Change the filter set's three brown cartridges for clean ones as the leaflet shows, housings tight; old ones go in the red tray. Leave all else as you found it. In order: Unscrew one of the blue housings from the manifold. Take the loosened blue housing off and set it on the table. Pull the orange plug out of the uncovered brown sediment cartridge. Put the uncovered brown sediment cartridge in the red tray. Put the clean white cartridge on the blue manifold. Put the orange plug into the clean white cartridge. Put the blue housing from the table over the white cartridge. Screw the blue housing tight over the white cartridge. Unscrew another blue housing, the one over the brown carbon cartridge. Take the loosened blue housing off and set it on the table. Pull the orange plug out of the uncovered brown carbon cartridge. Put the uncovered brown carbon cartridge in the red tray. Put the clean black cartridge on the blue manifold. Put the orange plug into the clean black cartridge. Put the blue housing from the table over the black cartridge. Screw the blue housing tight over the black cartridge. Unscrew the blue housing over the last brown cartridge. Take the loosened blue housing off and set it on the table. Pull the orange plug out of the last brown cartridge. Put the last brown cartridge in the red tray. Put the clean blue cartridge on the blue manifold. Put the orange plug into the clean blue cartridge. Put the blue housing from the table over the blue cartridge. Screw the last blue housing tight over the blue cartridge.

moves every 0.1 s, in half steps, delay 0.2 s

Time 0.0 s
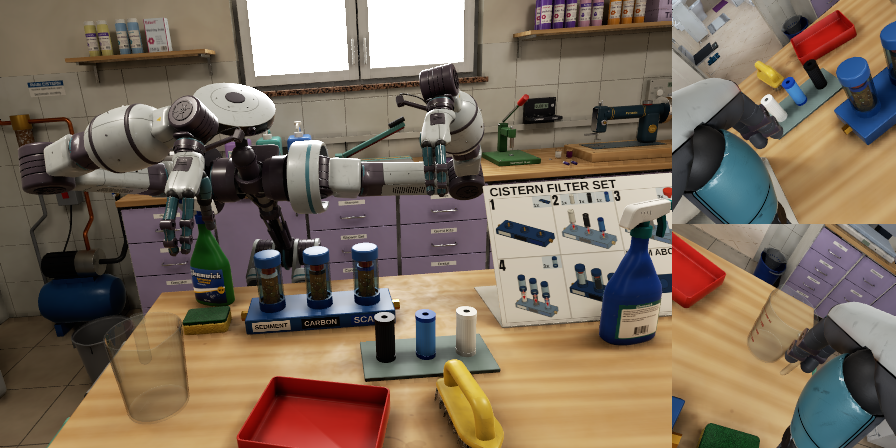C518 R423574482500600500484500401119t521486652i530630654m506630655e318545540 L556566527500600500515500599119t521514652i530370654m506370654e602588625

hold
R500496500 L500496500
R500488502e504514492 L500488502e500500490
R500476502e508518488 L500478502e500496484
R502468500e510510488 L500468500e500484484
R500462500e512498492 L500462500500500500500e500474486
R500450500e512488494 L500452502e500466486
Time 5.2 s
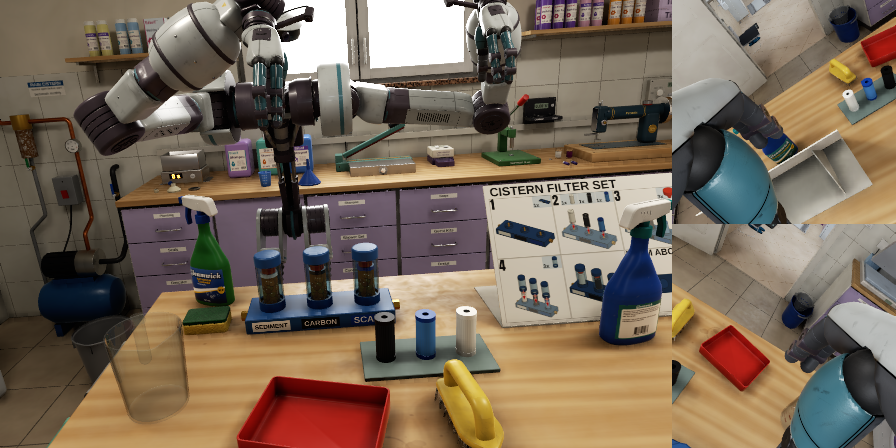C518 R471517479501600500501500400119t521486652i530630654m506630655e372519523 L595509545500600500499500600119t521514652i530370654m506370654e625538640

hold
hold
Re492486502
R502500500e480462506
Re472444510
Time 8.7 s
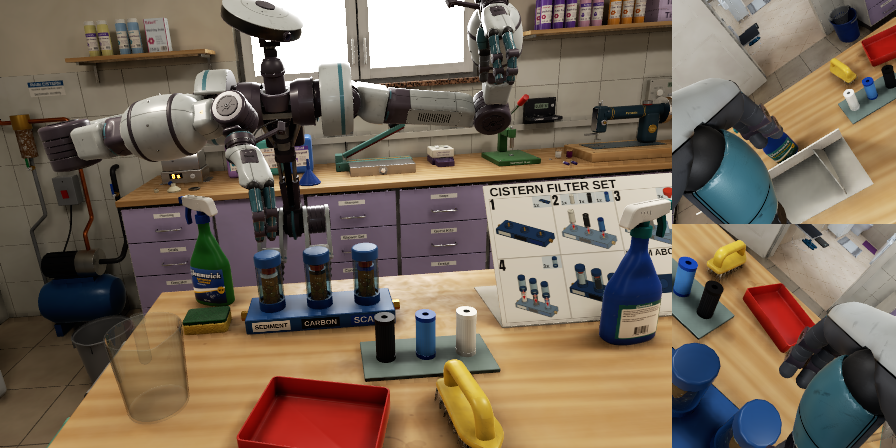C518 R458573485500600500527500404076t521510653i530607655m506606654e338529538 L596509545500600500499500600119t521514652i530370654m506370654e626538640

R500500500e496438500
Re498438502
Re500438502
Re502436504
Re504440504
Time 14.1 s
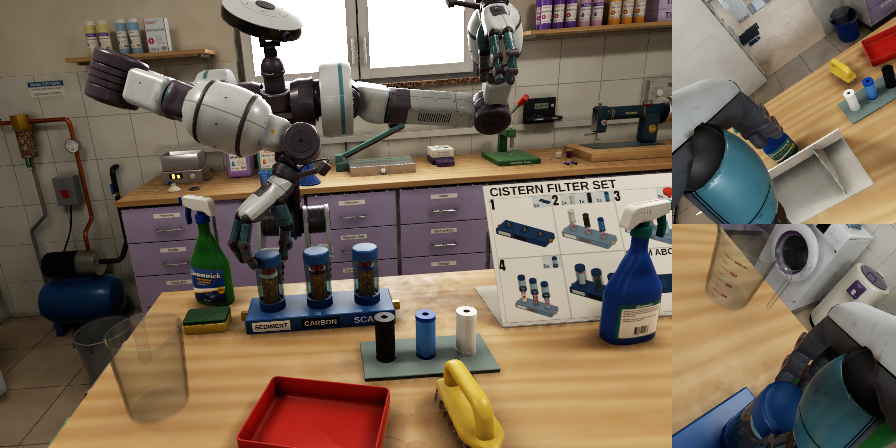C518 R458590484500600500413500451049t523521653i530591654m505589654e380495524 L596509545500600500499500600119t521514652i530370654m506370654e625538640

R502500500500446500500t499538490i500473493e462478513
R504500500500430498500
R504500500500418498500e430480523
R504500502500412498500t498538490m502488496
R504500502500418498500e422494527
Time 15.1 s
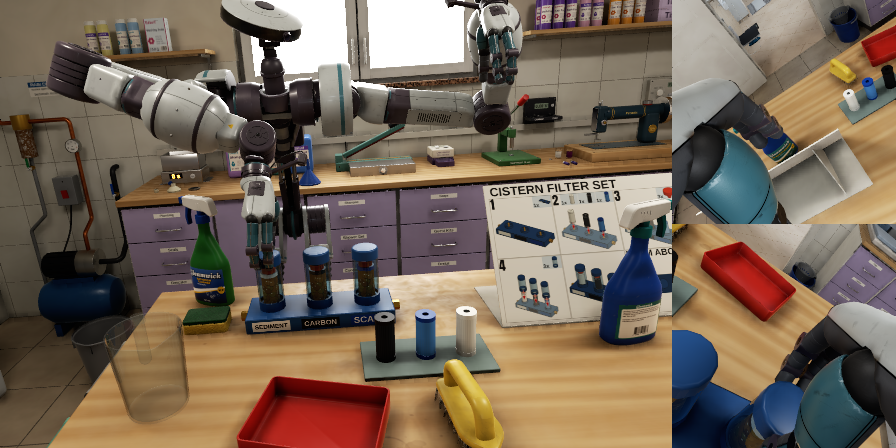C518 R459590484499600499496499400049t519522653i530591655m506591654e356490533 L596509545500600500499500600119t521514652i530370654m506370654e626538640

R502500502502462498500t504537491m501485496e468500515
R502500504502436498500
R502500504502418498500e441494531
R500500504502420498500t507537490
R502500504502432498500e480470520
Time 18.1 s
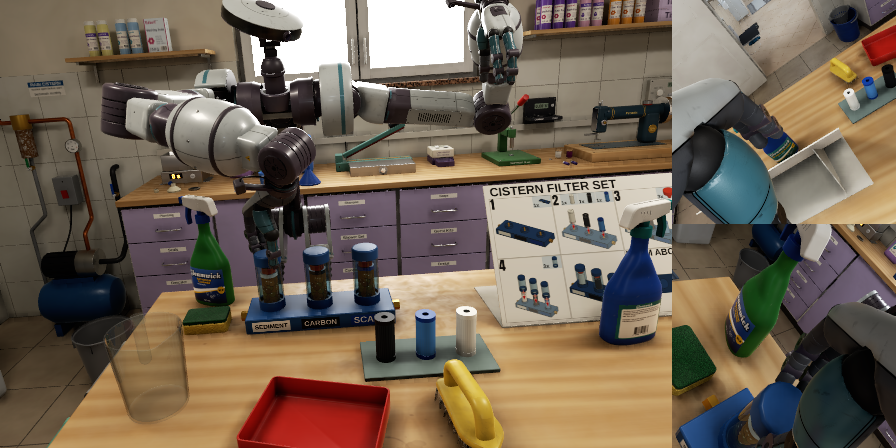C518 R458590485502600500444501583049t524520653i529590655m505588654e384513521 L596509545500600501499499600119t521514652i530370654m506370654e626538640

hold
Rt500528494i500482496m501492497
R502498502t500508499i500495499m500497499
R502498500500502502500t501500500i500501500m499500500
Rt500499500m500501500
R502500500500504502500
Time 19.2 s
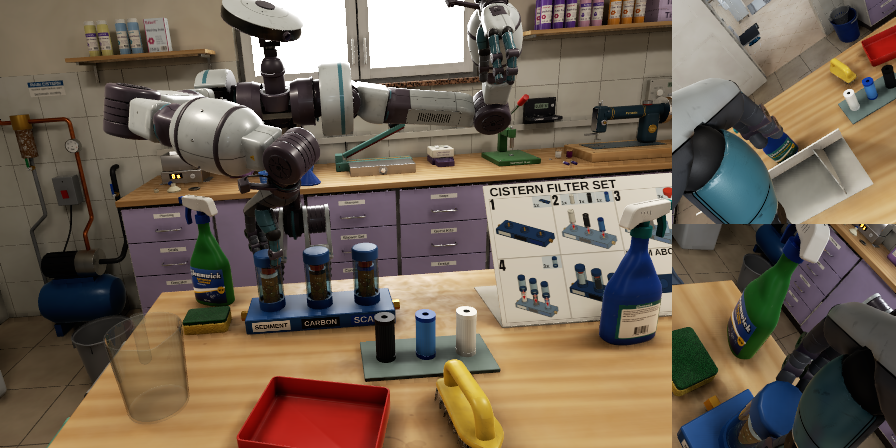C518 R458589485500600500448500586055t524517653i529593655m505591655e386513521 L596509545500600500499500600119t521514652i530370654m506370654e625538640

R496500498502602498500i501501500
R496498500502604498500e414508517
R496500500500604498500t500501500
R498498500500604498500t500501500m501500500e397494532
R498500502500604496500
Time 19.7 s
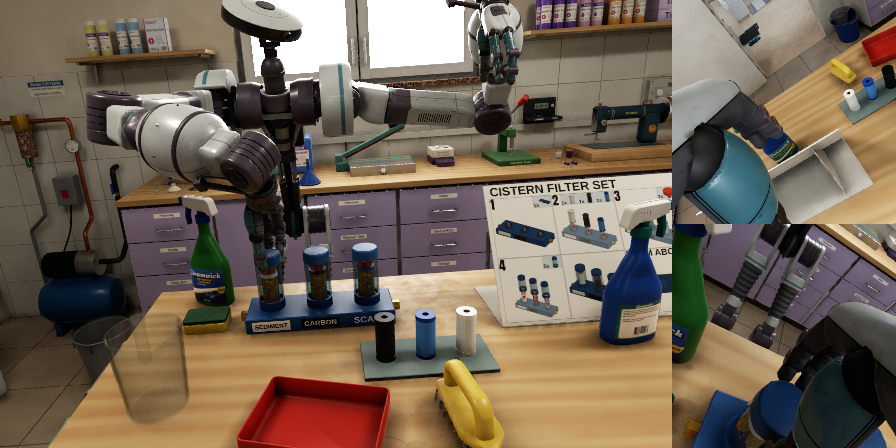C518 R458590484499600500521500598064t522516653i530600655m505599655e372516523 L596509545500600500499500600119t521514652i530370654m506370654e626538640

R498498500500604496500e397478542
R498500500500602496500
R498498500498600498500e419450545
R498498502498588496500
R500496502498576496500e465426533
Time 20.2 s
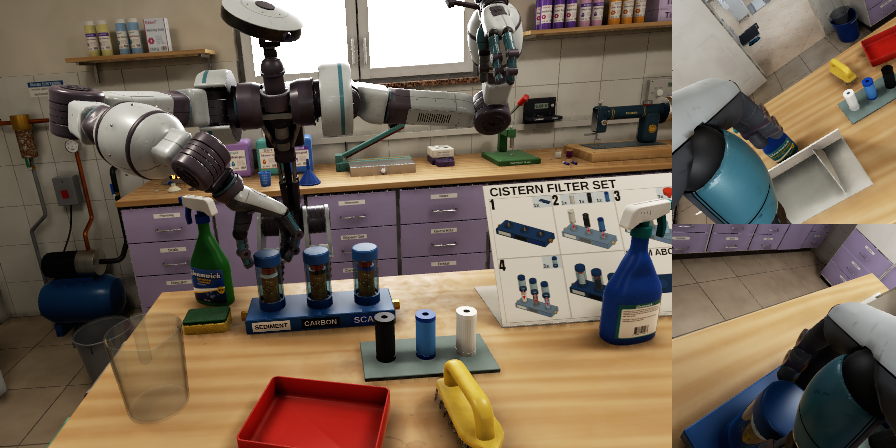C518 R458590484498600501595502531063t522516653i530600655m506599655e344508534 L596509545500600500499500600119t521514652i530370654m506370654e626538640

R500500504498568498500
R500498502498554498500e510408518
R500500502498538498500
R500500500498530500500
R498500500498528500500
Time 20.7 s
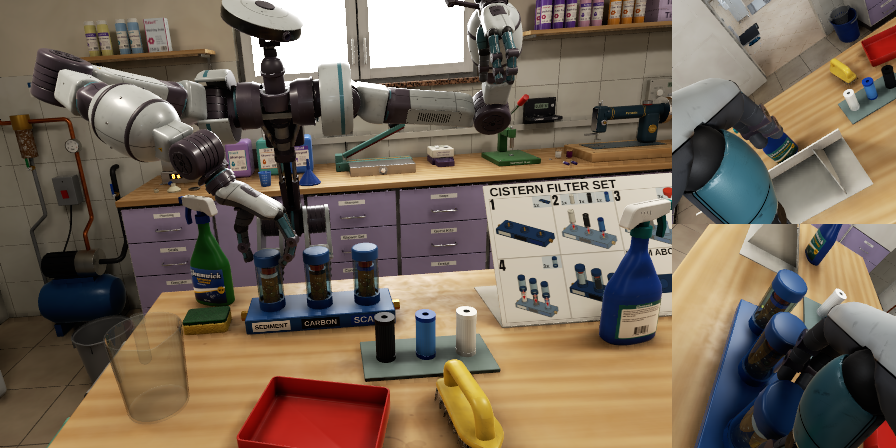C518 R458589484499600501596501474063t522516653i530600655m506599655e342491540 L596509545500600500499500600119t521514652i530370654m506370654e626538640

R500498500498528500500
R500498500500528500500
R500498500500528502500
R498500502500526502500e566428511
R500500502500526502500e524472506
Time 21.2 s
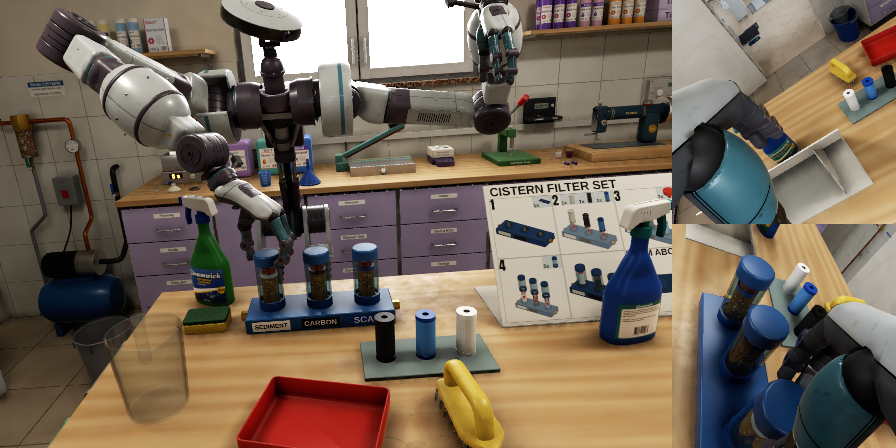C518 R458589484500600500586500449063t522516653i530600655m506599655e353471542 L596509545500600501499499600119t521514652i530370654m506370654e625538640

R498502500500528500500
R498500498498528500500e454548493
R496498498498528500500
R498500498500528500500
R504498500500528500500
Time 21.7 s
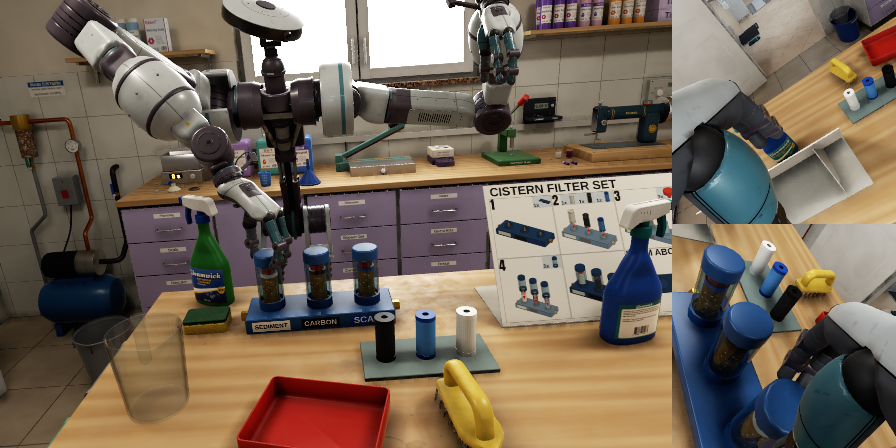C518 R458590485500600500569500428063t522516653i530600655m506599655e354469542 L596509545500600500499500600119t521514652i530370654m506370654e626538640

R506500504500532502500
R502500502498554502500
R498502500498578500500e532518477
R498502500500594500500
R502500500500600502500e589496466
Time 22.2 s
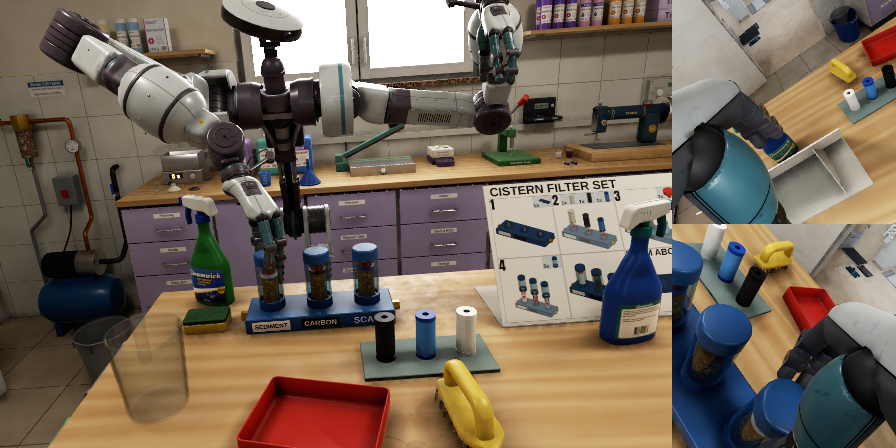C518 R458589485500600501543501410063t522516653i530600655m506599655e353474540 L596509545500600500499500600119t521514652i530370654m506370654e626538640

R504500502500604504500
R504500500500604506500e607500468
R502502502500604506500
R502500500500602506500e585542467
R502504502502602504500
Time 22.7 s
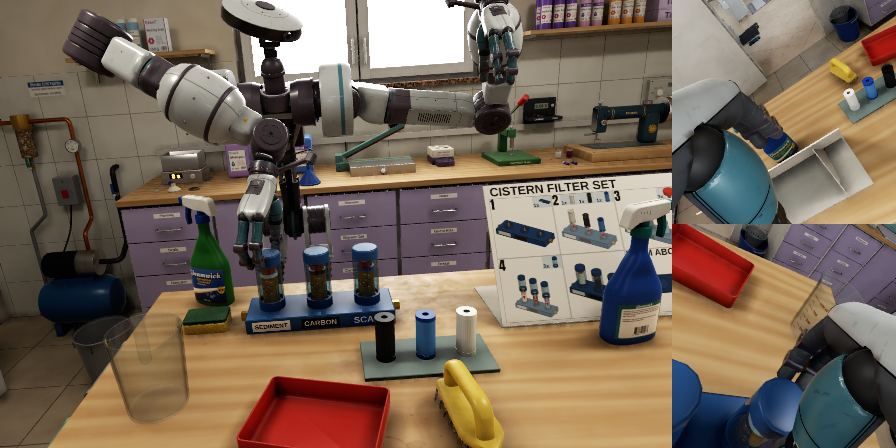C518 R458589485502600500455501411063t522516653i530600655m506599655e372476532 L596509545500600501499499600119t521514652i530370654m506370654e626538640

R502502500502602504500
R502500500502594504500
R504502502502580502500e548522489
R502502502502550502500
R502498500502520502500
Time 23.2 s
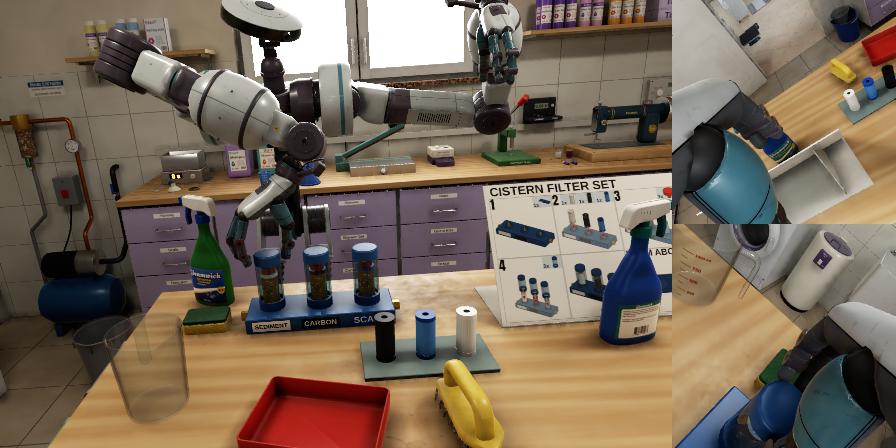C518 R458589484501600499402501481063t522516653i530600655m506599655e388487525 L596509545500600500499500600119t521514652i530370654m506370654e626538640

R500502502
hold
Rt500501500i500499500m500499500
Rt500505500i500495500m500495500
hold
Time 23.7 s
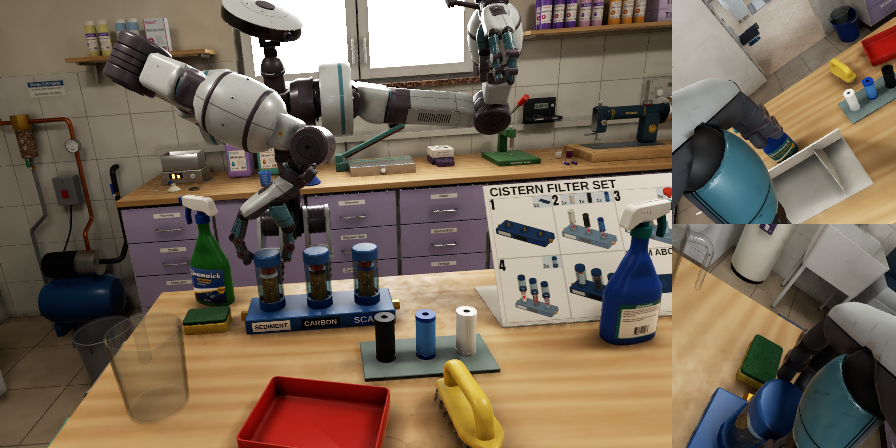C518 R458589485500600500400500504063t522516653i530600655m506599655e393488524 L596509545500600500499500600119t521514652i530370654m506370654e626538640

R500500500500496500500t499505500i500495500m500495500
R500500500500490500500t499499500i500494500m500495500
R498500500500476500500i500499500m500495500
R500500500500458500500m500495500e486476508
R500500500500432498500m500495500
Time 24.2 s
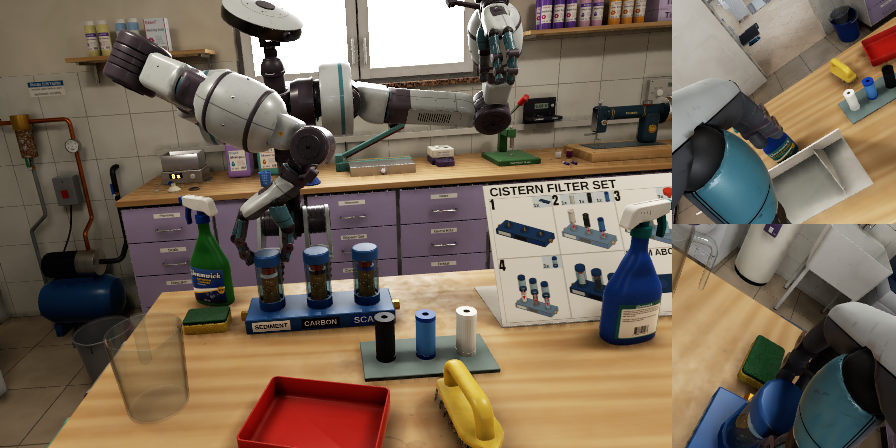C518 R458589485500600500400500501053t522520654i530594655m506593655e392488524 L596509545500600500499500600119t521514652i530370654m506370654e626538640

R500498502500408498500t500503500i500497500m500499500e438486511
R500500502500394498500t501511499i500491499m500497499e408498514
R500500500500390498500t501519497i499486498m500494498
R500498500500390496500t501521496i499484497m500493497e398488528
R502500500500390496500e391488534
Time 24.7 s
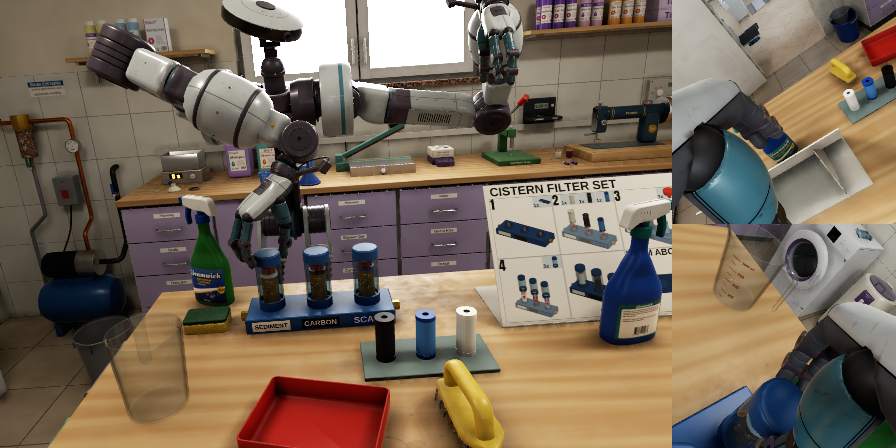C518 R458589485499600501421500438051t521521653i530595655m506589655e381484527 L596509545500600500499500600119t521514652i530370654m506370654e625538640

R502500502500390496500t501521496i500482497m501491498e393494538
R502498502500390496500
R502498504502400494500t502521496e411506538
R502500504502412494500
R502500504504422496500e458490525
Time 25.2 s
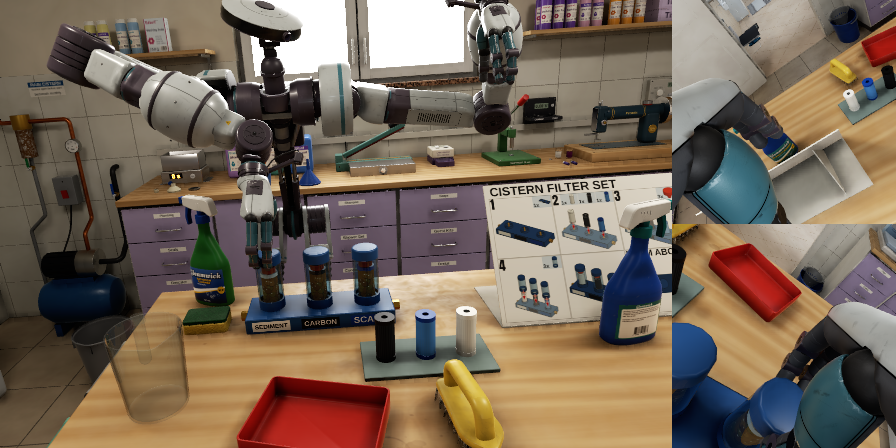C518 R458589484498600500511500401049t520523653i530594655m506589655e355482535 L596509545500600500499500600119t521514652i530370654m506370654e625538640

R502500506504438496500e484482516
R502500506504452498500
R502500506504458498500
R502500506504460498500
R502500506502460498500e486522498
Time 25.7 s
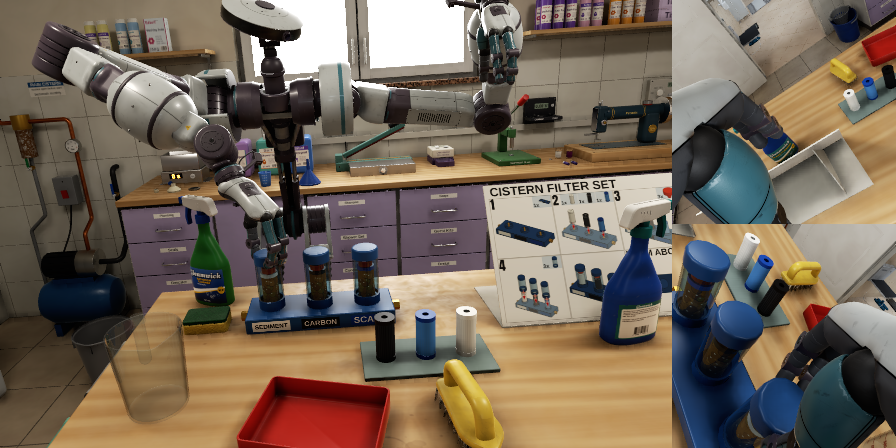C518 R458589484499600499572500430048t520523653i530594655m506589655e347478541 L596509545500600501499499600119t521514652i530370654m506370654e626538640

R502500506502458500500t505521496e462574493
R502500506504456500500e450608491
R502500506504454500500e458616491
R502498508504454498500e470608493
R502498508504452498500
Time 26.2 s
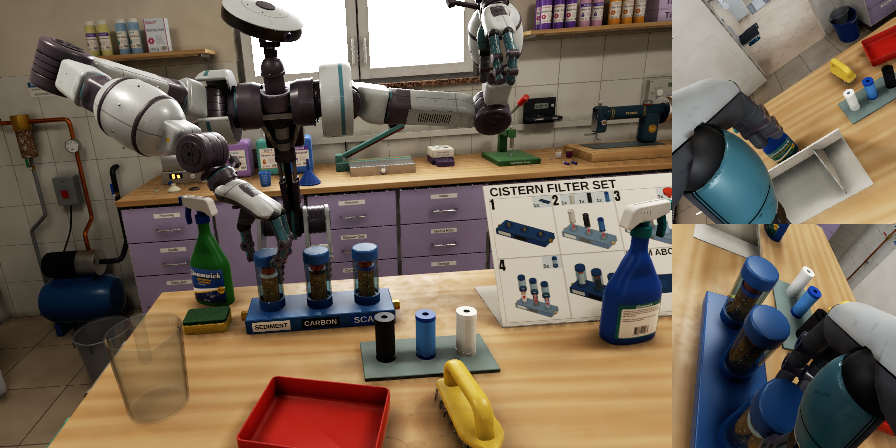C518 R458589483499600498593500463048t520522653i530594655m506589655e338495540 L596509545500600500499500600119t521514652i530370654m506370654e626538640

R502498508504442500500
R500498508504432502500e528566476
R500498508504424500500e543554469
R500498506504410500500e565546463
R500498508504398502500
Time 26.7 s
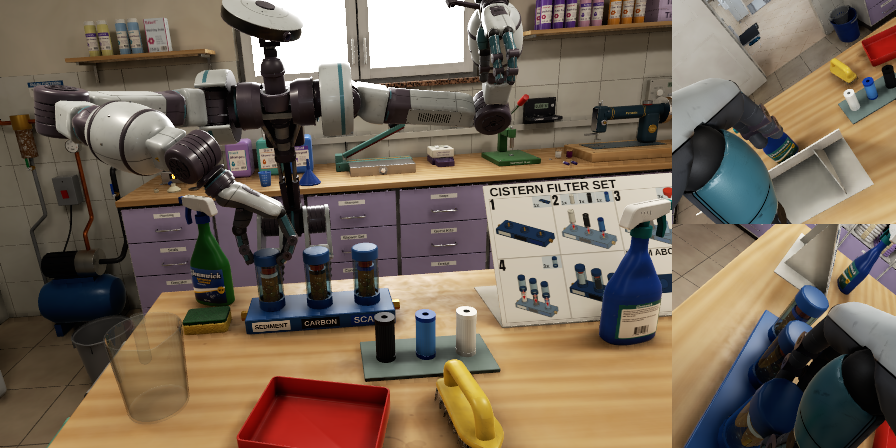C518 R458589483500600498600500508049t520522653i530594655m506589655e339512537 L596509545500600501499500600119t521514652i530370654m506370654e626538640

R500498506502390502500e605522452
R500498506502388504500
R498498506502390504500e615488462
R496498504502390504500e611476470
R496498502500390504500e602476476
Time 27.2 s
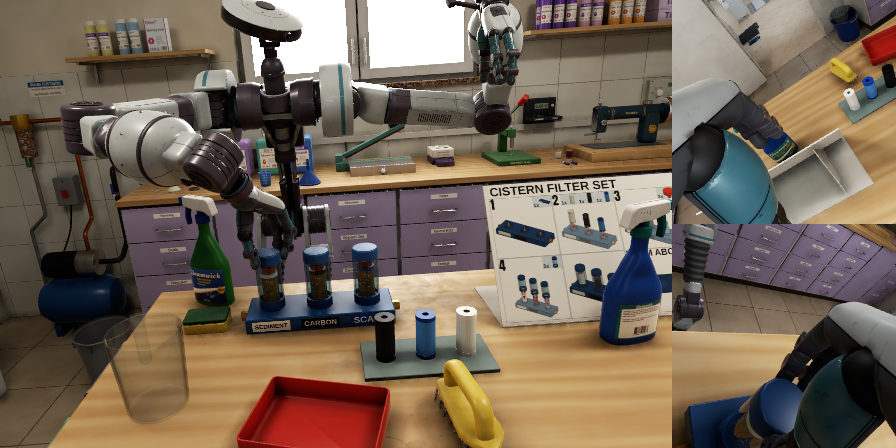C518 R459589484502600499545500589048t520521653i530593655m506588655e366520525 L596509545500600501499499600119t521514652i530370654m506370654e626538640

R496498502500392504500e590464482
R496498502500404504500e572450491
R496498500498422504500
R496498500498454504500
hold
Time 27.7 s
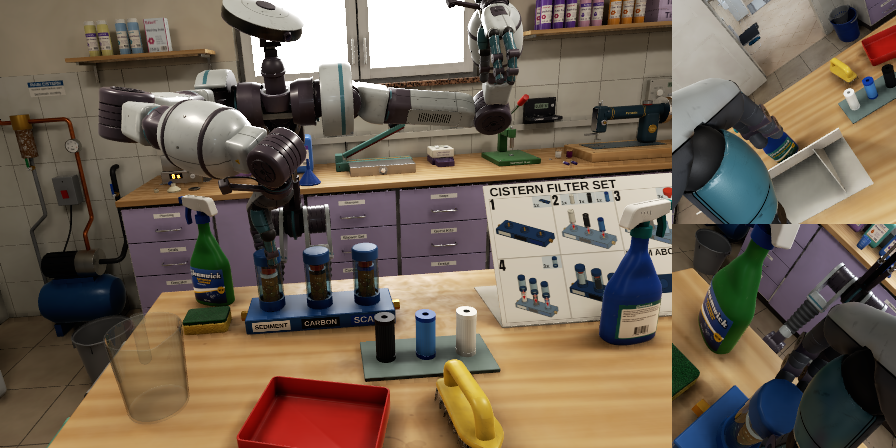C518 R459589485502600501460500592049t521521653i530593655m506588655e384513521 L596509545500600501499499600119t521514652i530370654m506370654e626538640

hold
hold
R498500500500500500500
hold
hold
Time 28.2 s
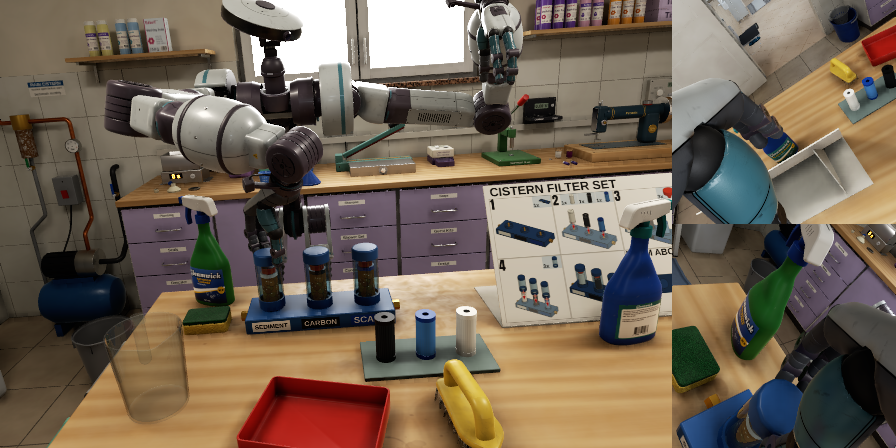C518 R459589485500600500442500582048t521521653i530592655m506587655e387512521 L596509545500600500499500600119t521514652i530370654m506370654e625538640

hold
R498500500500500500500
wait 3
Rt503522497i499485497m500494498
R498498498500504500500t502511499i500493499m500497499
R498498496500506500500t500500499i501500500m501500500
Rt500499500i500501500m500501500
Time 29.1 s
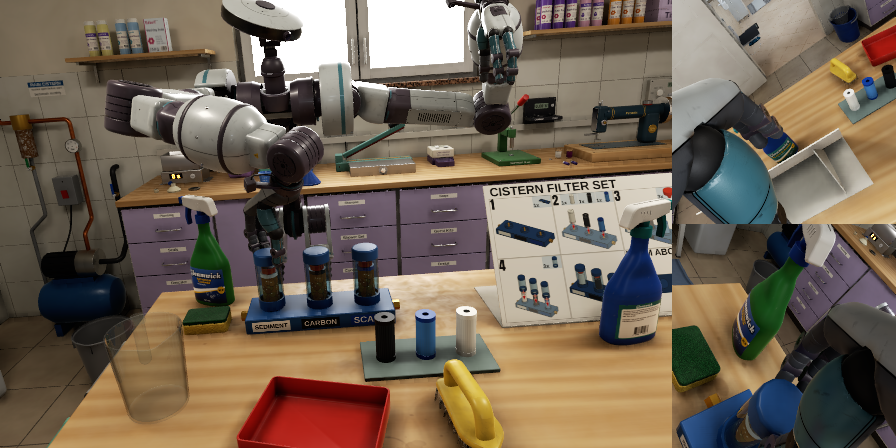C518 R459589485500600500441500581049t522521653i530592655m506587655e387512521 L596509545500600500499500600119t521514652i530370654m506370654e625538640

R498498496500504500500
R498498496500504500500t501500500i500501500m500501500
R500500498500508500500t501499500i500501500
R500500500500518500500t501496500i500505500m501505500
R500500500500534500500t500495500i500506499m501511499
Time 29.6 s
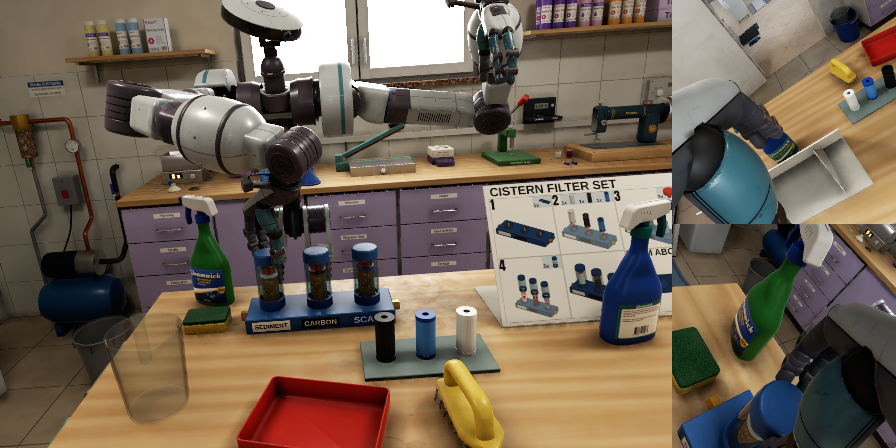C518 R458589484500600500443500582053t521519653i530595655m505590655e387512521 L596509545500600500499500600119t521514652i530370654m506370654e625538640

R500502500500562498500t500497500i500504499e470510503
R500502500500588498500t499500500m500505499
R500500500500602500500t500502500i500499500m499500500e430512511
R498500500500604498500
R498498500500604498500m500499500e404502524
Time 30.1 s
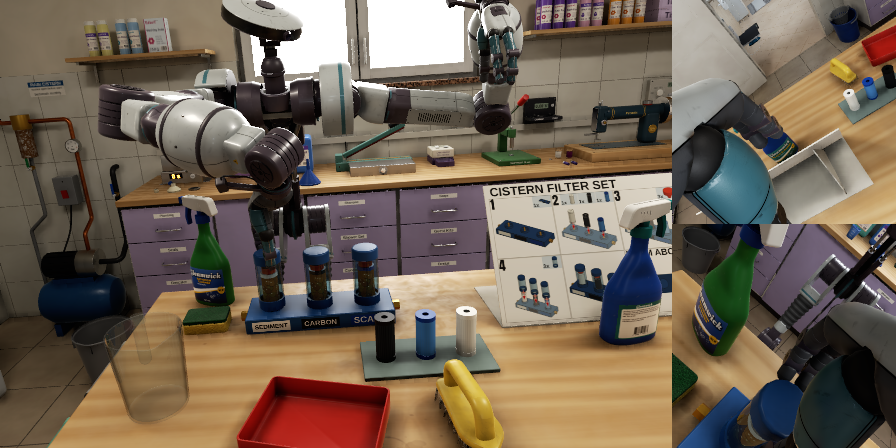C518 R458589484499600500493500600065t521515653i530600654m506601654e377515522 L596509545500600500499500600119t521514652i530370654m506370654e625538640

R500498500500606496500
R500496502500606496500e393488538
R498500502500604496500
R500496502500602496500e407466544
R500500502500600496500
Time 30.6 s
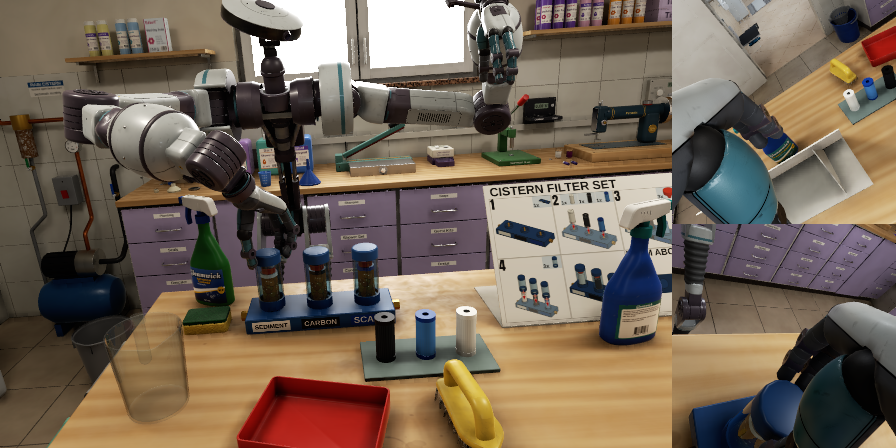C518 R458589484498600500577502564062t521517653i530599655m506600654e352512530 L596509545500600500499500600119t521514652i530370654m506370654e625538640

R500498502498588496500e443438539
R502498502498576496500
R502496502498570496500e488410526
R502500502498554498500
R502498502498538498500
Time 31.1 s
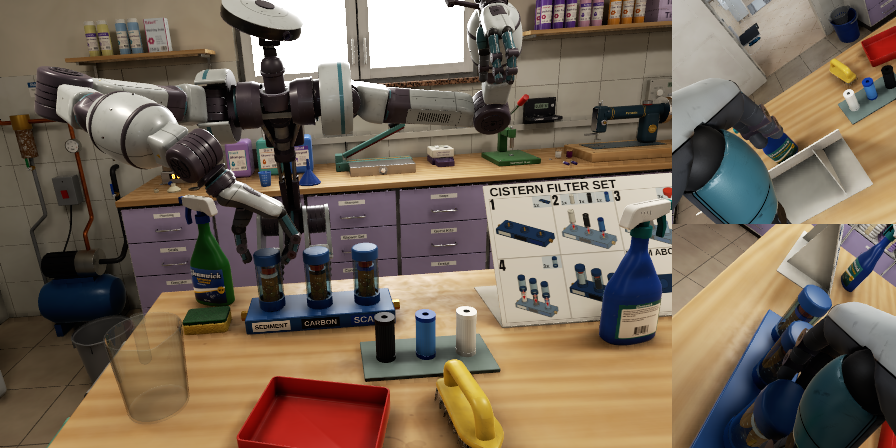C518 R458589484498600501600502495062t521517653i530599655m506600654e341500538 L596508545500600500499500600119t521514652i530370654m506370654e625538640

R502500502498530498500e526428510
R500500500498528500500
R500498500498528500500
R500496500500528500500
R500500500500528500500e576412511
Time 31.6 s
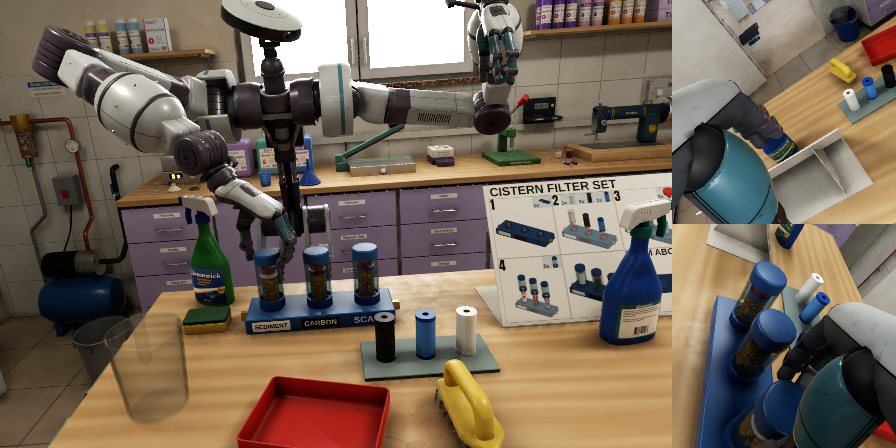C518 R458589484500600500591500458062t521517653i530599655m506600654e347479541 L596509545500600501499499600119t521514652i530370654m506370654e626538640

R498500500500528502500e570426511
R500498502500526502500e534462507
R500504502500526502500
R500500498498528500500e454546493
R496500498498528500500
